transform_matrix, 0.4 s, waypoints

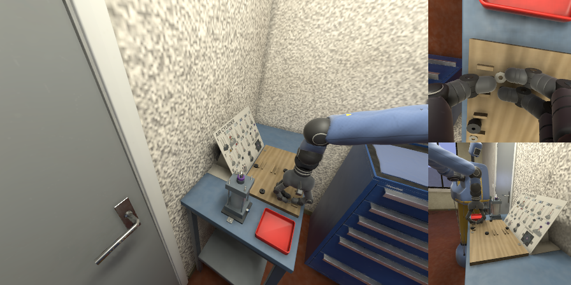R 629 -229 20, 1 0 -100, 28 96 0, 5, tips 0 -16 158, 15 16 160, -15 8 159. Base. Camera 143 12 619, 81 17 -55, 20 -98 0
matrix: -0.961 0.276 0.005 0.629 0.276 0.961 -0.001 -0.229 -0.005 0.000 -1.000 0.020; gripper: 0.005; thumb: 0.000 -0.016 0.158; index: 0.015 0.016 0.160; middle: -0.015 0.008 0.159
base: 0.000 0.000 0.000

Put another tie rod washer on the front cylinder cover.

matrix: -0.995 0.095 0.004 0.624 0.096 0.995 0.003 -0.217 -0.004 0.004 -1.000 0.074; gripper: 0.003; thumb: 0.000 -0.014 0.158; index: 0.015 0.013 0.159; middle: -0.015 0.009 0.159
